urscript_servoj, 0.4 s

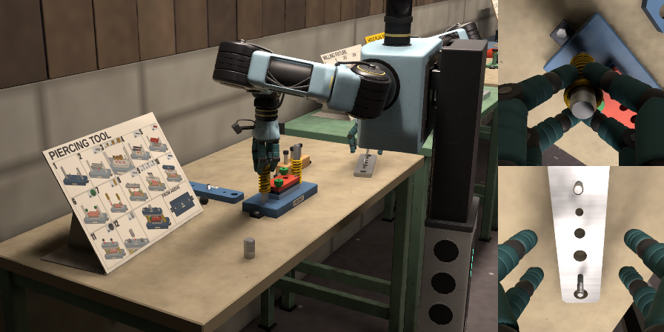R joints 74 126 -103 132 -101 65 0, 211 -466 64, 0 0 -100, -99 -13 0, 70, tips 19 -43 131, 19 43 131, -19 43 131, -19 -43 131. L joints 104 21 -111 112 -84 72 33, 375 27 125, 1 2 -100, 58 -81 -1, 3, tips 21 9 128, 19 -10 129, -19 -3 127, -19 3 128. Torso joints 740. Base. Camera -237 1608 665, 37 -88 -30, -92 -38 -1
servoj([1.2924, 2.1935, -1.7922, 2.3057, -1.7545, 1.1296, 0.0019]) # right
rq_move(95) # right
set_thumb([0.019, -0.043, 0.131]) # right
set_index([0.019, 0.043, 0.131]) # right
set_middle([-0.019, 0.043, 0.131]) # right
set_ring([-0.019, -0.043, 0.131]) # right
servoj([1.8176, 0.3707, -1.9348, 1.9579, -1.4692, 1.2537, 0.5781]) # left
rq_move(249) # left
set_thumb([0.021, 0.009, 0.128]) # left
set_index([0.019, -0.010, 0.129]) # left
set_middle([-0.019, -0.003, 0.127]) # left
set_ring([-0.019, 0.003, 0.128]) # left
set_torso([0.740])
set_base([0.000, 0.000, 0.0000])

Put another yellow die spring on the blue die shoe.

servoj([1.2925, 2.1916, -1.7924, 2.3045, -1.7543, 1.1299, 0.0024]) # right
set_middle([-0.019, 0.044, 0.131]) # right
servoj([1.7678, 0.3514, -1.9818, 1.9401, -1.5355, 1.2031, 0.5942]) # left
rq_move(214) # left
set_thumb([0.019, 0.020, 0.130]) # left
set_index([0.019, -0.020, 0.131]) # left
set_middle([-0.019, -0.020, 0.131]) # left
set_ring([-0.019, 0.020, 0.130]) # left
